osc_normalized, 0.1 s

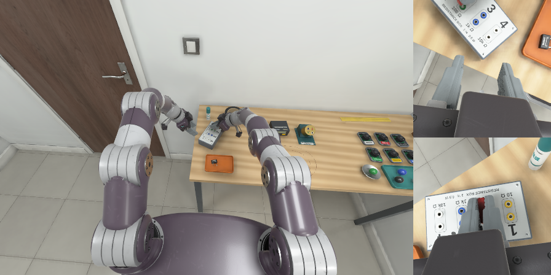R 667 11 90, 28 64 -71, 91 -41 0, 9. L 598 113 136, 14 -48 -87, -97 -26 -2, 46. Camera 19 6 850, 60 4 -80, 7 -100 0

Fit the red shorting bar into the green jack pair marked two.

[-0.002, -0.003, -0.022, 0.000, 0.000, 0.000, 1.00, 0.000, 0.000, 0.000, 0.000, 0.000, 0.000, 0.02]
